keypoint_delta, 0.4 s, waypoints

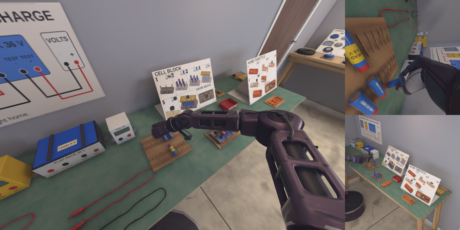R -77 469 349, -31 78 55, -87 0 -50, 7, tips 13 25 104, 13 52 106, 6 37 60, -8 34 54, -18 33 48. Base. Camera 529, 0 70 72, 100 0 0

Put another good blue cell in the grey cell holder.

R501500501495500496507500503t501503499i500497500m500500500r500500500l500500500 B500500500
